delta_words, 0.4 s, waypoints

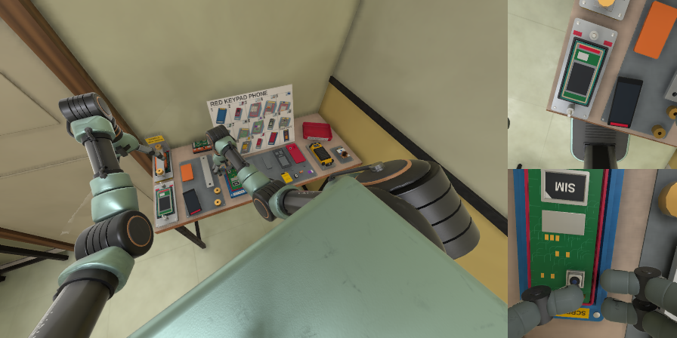R -134 688 460, 0 100 0, -88 0 -47, 11, tips 0 -15 130, 12 13 130, -12 13 131. L -399 490 345, 0 100 0, 82 0 57, 126, tips 0 75 145, 12 -74 147, -12 -74 147. Base. Head -35 55. Camera 735, 0 82 57, 100 0 0

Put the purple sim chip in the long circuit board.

R right 131 away 7 cw 27 tipleft 1 open 6t500497500i500503500m500503500 L right 0 tipaway 0 B500500500 E501500
